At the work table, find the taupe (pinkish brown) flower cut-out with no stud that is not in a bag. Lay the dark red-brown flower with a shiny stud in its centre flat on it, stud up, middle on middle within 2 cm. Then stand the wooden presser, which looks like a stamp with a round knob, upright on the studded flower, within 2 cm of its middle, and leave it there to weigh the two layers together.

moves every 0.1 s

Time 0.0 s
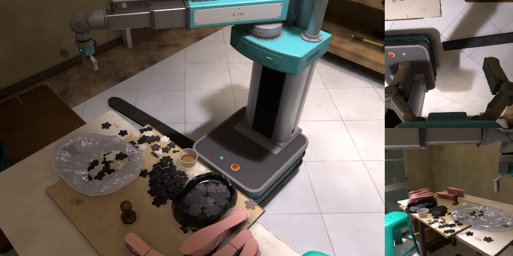C544 R394699548500600501430500571070e419650551

R500500500500500500479
R503500498500499500500
R507500494500497500500
R514500486500493500500
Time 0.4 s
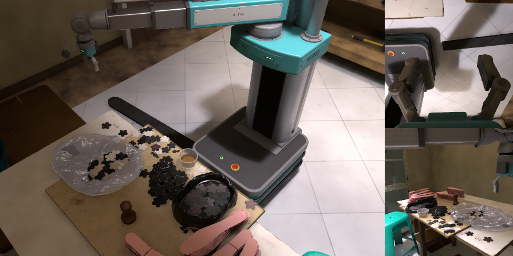C544 R396699546500600501427500568056e420650550

R523500477500489500500
R531500469500486500500
R535500465500483500500
R537500463499482500500
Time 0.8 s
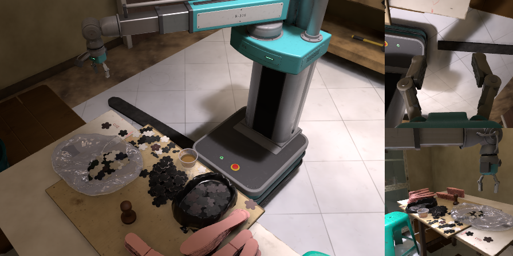C544 R410699532500600501413499550049e432650539

R538500462499482500500
R539500462500482500500
R538500462500482500500
R538500463499482499500
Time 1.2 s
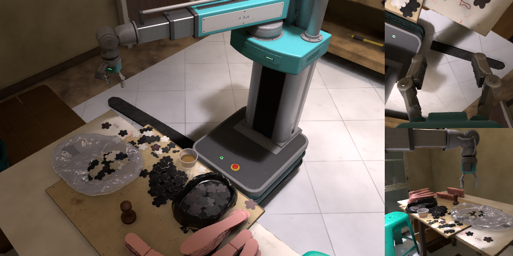C544 R427699515499600501403499524049e449650526

R538500463499482499500
R538500462500482500500
R538500462500482500500
R538500463499482499500
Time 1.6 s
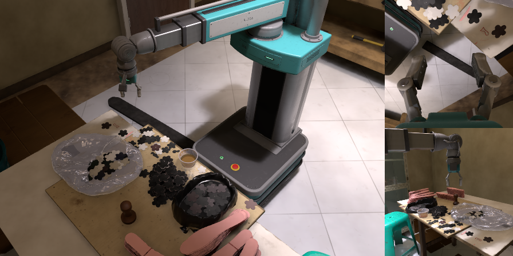C544 R444699498500600501400500496049e464650512

R538500462499482499500
R535500464500483500500
R531500469500485500500
R524500477499489499500
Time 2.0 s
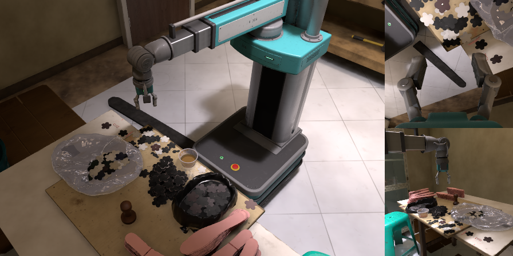C544 R459699483500600501404500472049e477650499

R515500485499493499500
R507500492500496500500
R502500498
hold
hold
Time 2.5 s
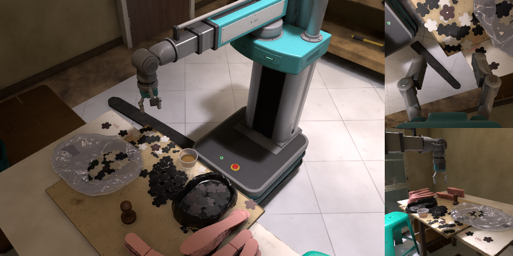C544 R461699480500600501406500467049e481650495

hold
R500501500
R500505500e500506501
R500511500e500512501
R500517500e500517501
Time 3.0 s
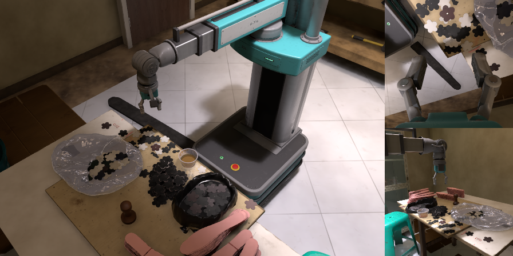C544 R461701480500600500406500467049e481652496

R500522500e500520501
R500526500e500522501
R500529500e500522501
R500527500e500521501
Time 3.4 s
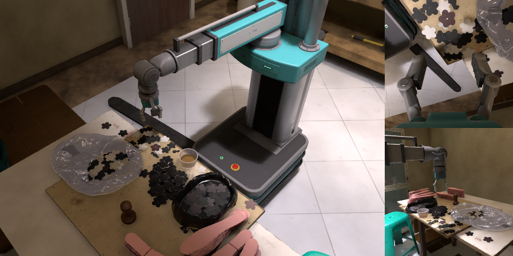C544 R461711480500600500406500467049e481662496

R500528500e500521501
R500527500e500521501
R500528500e500521501
R500528500e500521501
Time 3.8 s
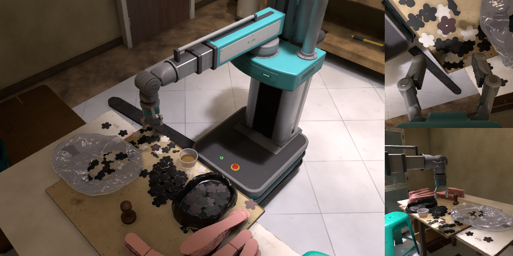C544 R461721480500600500406500467049e481672496

R500527500e500521501
R500528500e500521501
R500529500e500521501
R500528500e500521501
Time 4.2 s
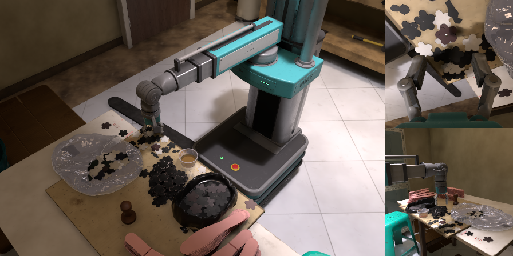C544 R461731480500600500406500467049e481682496

R500528500e500521501
R500527500e500521501
R500528500e500521501
R500526500e500521501
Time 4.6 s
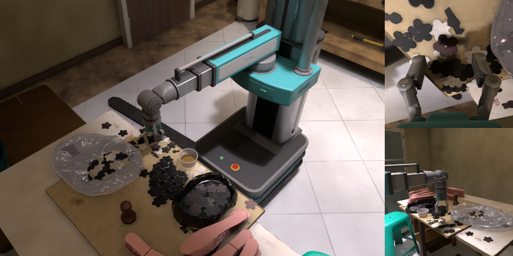C544 R461741480500600500406500467049e481692496

R500522500e500521501
R500515500e500515501
R500506500e500506501
hold
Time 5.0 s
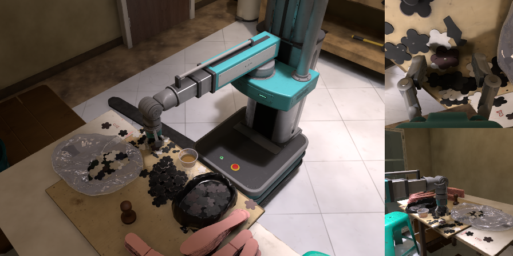C544 R461747480500600500406500467049e481699496

hold
R500499506
R500500511
R500500513
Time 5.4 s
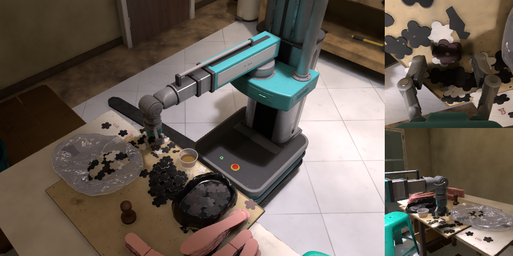C544 R461747483500600500406500467049e481698498

R500500512500501500500
R500500508
hold
hold
hold
